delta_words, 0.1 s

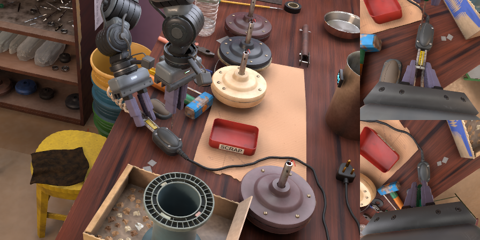R 48 662 796, 0 100 0, -71 0 -70, 13. L -18 760 850, 42 77 -48, -75 0 -66, 25. Camera 782, 6 66 75, 100 -9 0

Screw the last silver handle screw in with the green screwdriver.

R right 6 near 7 ccw 26 close 12 L right 0 tipaway 0 close 25
